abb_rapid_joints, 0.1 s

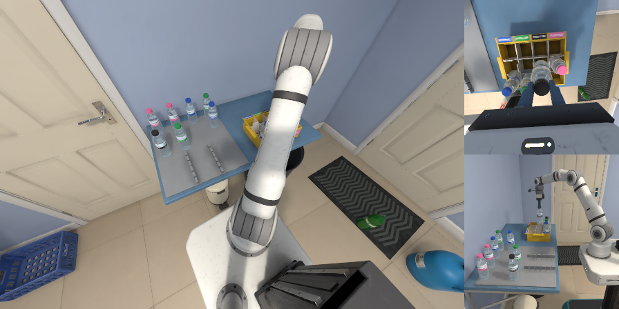R joints 49 33 71 0 75 -46, 464 -471 275, 1 -1 -100, -6 -100 1, 30. Torso joints 529. Base. Camera -12 112 692, 52 -30 -80, -50 -86 0
MoveAbsJ [49.5,33.0,71.4,0.3,74.8,-46.0], vmax, fine, tool0;
g_MoveTo 30.4;
Set_torso [529.2];
Set_base [0.0,0.0,0.0];

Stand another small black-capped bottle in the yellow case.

MoveAbsJ [49.6,33.3,72.9,0.3,73.0,-46.2], vmax, fine, tool0;
g_MoveTo 18.4;
